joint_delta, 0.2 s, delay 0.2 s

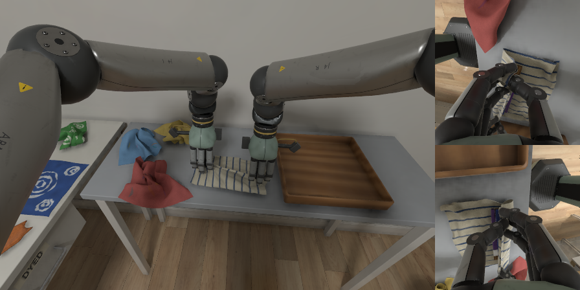R joints 118 5 -134 80 -57 44 -17, 566 -78 62, -18 0 -98, -98 1 18, 0, tips 0 -7 145, 23 -5 144, 0 9 150, -23 -2 144. L joints 112 6 -127 69 -72 41 -32, 592 92 67, -18 1 -98, 98 -1 -18, 0, tips 0 5 145, 23 6 143, 0 -12 150, -23 5 145. Torso joints 616. Base. Camera 140 8 551, 75 7 -66, 9 -100 0

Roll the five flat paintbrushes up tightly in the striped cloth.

R455421423347485645421500t500511495i500500500m500484493r500499500 L447368336276474706365500t500487493i500500500m500514495r500501499 B500500500
